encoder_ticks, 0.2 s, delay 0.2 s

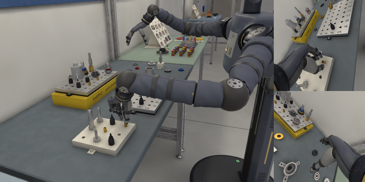R joints 76 52 -52 96 61 -87 34, 611 -300 221, 0 0 -100, 100 0 0, 96, tips 15 -12 123, 21 106 124, 4 106 125, -13 107 122, -28 104 102. L joints 59 58 -52 74 100 -73 -53, 585 361 59, 0 0 -100, -49 87 0, 22, tips 15 -28 124, 24 -65 125, 6 -65 125, -10 -40 66, -21 -39 60. Torso joints 677. Base. Camera 425 1098 504, 13 -91 -40, -99 -12 -4
2908,2644,1459,3146,2744,1057,2440,96,15,-12,123,21,106,124,4,106,125,-13,107,122,-28,104,102,2715,2703,1460,2892,3191,1223,1442,22,15,-28,124,24,-65,125,6,-65,125,-10,-40,66,-21,-39,60,677,0,0,2048

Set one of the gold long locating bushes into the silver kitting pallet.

2906,2645,1459,3147,2744,1058,2440,96,15,-12,123,21,106,124,4,106,125,-13,107,122,-28,104,102,2701,2700,1439,2882,3199,1253,1423,15,15,-32,124,24,-62,125,6,-63,125,-10,-40,66,-20,-39,60,678,0,0,2048
